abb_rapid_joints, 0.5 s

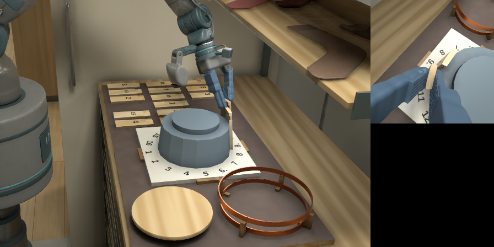R joints -5 39 101 -53 34 -67, 666 -58 139, 31 -43 -85, -89 -45 -10, 8. Torso joints 247. Base. Camera 347 -1234 701, 16 87 -46, 99 -15 5
MoveAbsJ [-4.9,39.1,100.8,-52.9,34.3,-66.8], vmax, fine, tool0;
g_MoveTo 8.3;
Set_torso [247.1];
Set_base [0.0,0.0,0.0];

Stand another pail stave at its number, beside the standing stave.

MoveAbsJ [-3.9,38.8,102.6,-53.8,32.6,-66.1], vmax, fine, tool0;
g_MoveTo 0.1;
